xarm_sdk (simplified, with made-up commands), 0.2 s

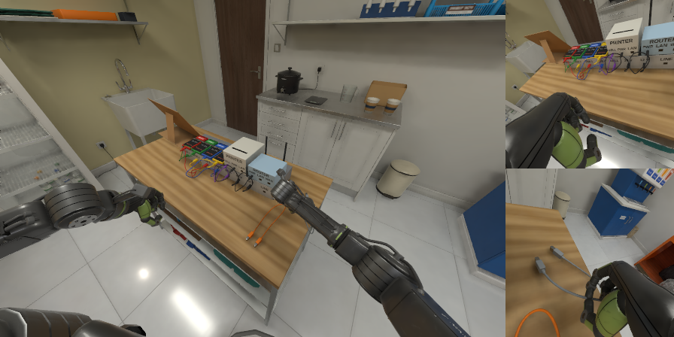R 570 -44 40, 16 8 -98, 37 -93 -2, 0, tips 18 36 106, 22 48 108, 7 45 64, -10 43 56, -22 42 51. L 326 371 197, 10 -23 -97, -90 -43 1, 10, tips 17 -29 106, 18 -64 108, 7 -43 74, -10 -41 66, -21 -39 60. Base. Head 16 39. Camera 105 26 627, 75 21 -63, 27 -96 0
right.set_servo_cartesian([569.8, -44.3, 40.2, -179.1, -10.1, 21.8])
right.set_gripper_position(0)
right.move_thumb(18.1, 36.3, 106.2)
right.move_index(21.6, 47.9, 107.5)
right.move_middle(6.7, 44.8, 63.5)
right.move_ring(-10.0, 42.6, 56.4)
right.move_little(-22.1, 42.1, 51.5)
left.set_servo_cartesian([325.9, 370.8, 197.1, 179.4, -14.8, -64.7])
left.set_gripper_position(85)
left.move_thumb(17.5, -29.2, 106.2)
left.move_index(17.6, -64.5, 108.0)
left.move_middle(6.7, -43.3, 74.0)
left.move_ring(-10.0, -40.6, 65.9)
left.move_little(-21.4, -38.9, 59.8)
base.move(0.0, 0.0, 0.0)
head.move(15.6, 39.0)

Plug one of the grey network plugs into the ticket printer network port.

right.set_servo_cartesian([569.7, -44.5, 39.7, -179.1, -10.0, 21.8])
right.set_gripper_position(3)
right.move_thumb(18.0, 40.9, 104.5)
right.move_index(20.8, 43.7, 104.6)
right.move_middle(6.7, 44.8, 63.6)
right.move_ring(-10.1, 42.8, 56.2)
right.move_little(-21.8, 42.0, 51.9)
left.set_servo_cartesian([326.0, 370.9, 197.1, 179.4, -14.8, -64.7])
left.move_thumb(17.5, -29.1, 106.2)
left.move_middle(6.6, -43.3, 74.1)
left.move_ring(-10.0, -40.7, 65.6)
left.move_little(-20.8, -39.0, 59.1)
base.move(-0.1, 0.0, 0.0)
